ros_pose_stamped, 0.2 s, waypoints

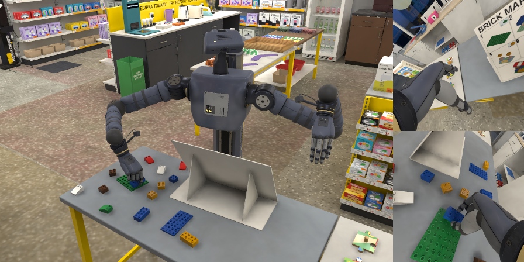R 496 -247 38, -15 -7 -99, 41 90 -13, 14, tips 16 27 125, 15 68 125, 7 45 63, -10 43 56, -22 42 51. L 381 477 260, 0 0 -100, -100 0 0, 96, tips 15 12 123, 21 -106 124, 4 -106 125, -13 -107 122, -28 -104 102. Base. Camera 1548 465 907, -83 -33 -45, -36 93 -2
right_pose: {position: {x: 0.4962, y: -0.2473, z: 0.0385}, orientation: {x: -0.214, y: -0.973, z: 0.052, w: 0.068}}
right_gripper: {position: 0.0140}
right_thumb: {thumb_x: 0.0158, thumb_y: 0.0274, thumb_z: 0.1246}
right_index: {index_x: 0.0151, index_y: 0.0676, index_z: 0.1252}
right_middle: {middle_x: 0.0066, middle_y: 0.0453, middle_z: 0.0628}
right_ring: {ring_x: -0.0103, ring_y: 0.0428, ring_z: 0.0561}
right_little: {little_x: -0.0220, little_y: 0.0420, little_z: 0.0512}
left_pose: {position: {x: 0.3812, y: 0.4771, z: 0.2599}, orientation: {x: 0.707, y: -0.707, z: 0.000, w: 0.000}}
left_gripper: {position: 0.0960}
left_thumb: {thumb_x: 0.0150, thumb_y: 0.0120, thumb_z: 0.1231}
left_index: {index_x: 0.0211, index_y: -0.1057, index_z: 0.1242}
left_middle: {middle_x: 0.0040, middle_y: -0.1062, middle_z: 0.1253}
left_ring: {ring_x: -0.0126, ring_y: -0.1069, ring_z: 0.1215}
left_little: {little_x: -0.0282, little_y: -0.1044, little_z: 0.1022}
base: {forward: 0.0000, left: 0.0000, turn_left: 0.000}

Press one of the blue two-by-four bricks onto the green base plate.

right_pose: {position: {x: 0.4962, y: -0.2472, z: 0.0344}, orientation: {x: -0.212, y: -0.973, z: 0.051, w: 0.070}}
right_gripper: {position: 0.0000}
right_thumb: {thumb_x: 0.0194, thumb_y: 0.0575, thumb_z: 0.1135}
right_index: {index_x: 0.0191, index_y: 0.0395, index_z: 0.1144}
right_middle: {middle_x: 0.0066, middle_y: 0.0445, middle_z: 0.0626}
right_ring: {ring_x: -0.0107, ring_y: 0.0424, ring_z: 0.0557}
right_little: {little_x: -0.0216, little_y: 0.0419, little_z: 0.0512}
left_pose: {position: {x: 0.3814, y: 0.4770, z: 0.2599}, orientation: {x: 0.707, y: -0.707, z: 0.000, w: 0.000}}
